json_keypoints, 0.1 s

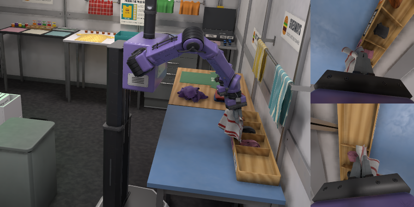R 561 -120 994, 29 -1 -96, -88 -40 -26, 7. L 506 18 1012, 26 5 -97, 89 38 25, 2. Base. Camera 475 -1805 1709, -19 91 -37, 97 23 6
{"right": {"points": [526.9, -118.0, 1109.3, 573.3, -114.3, 997.9, 549.6, -125.0, 990.9]}, "left": {"points": [475.0, 12.3, 1128.3, 515.7, 22.1, 1015.3, 495.8, 13.7, 1009.6]}, "base": [0.0, 0.0, 0.000]}

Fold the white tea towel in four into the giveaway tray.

{"right": {"points": [531.4, -121.9, 1106.8, 576.3, -118.2, 994.9, 554.4, -128.0, 988.6]}, "left": {"points": [479.6, 8.5, 1126.0, 520.0, 18.9, 1012.9, 499.5, 10.2, 1007.1]}, "base": [26.7, -1.2, -0.096]}
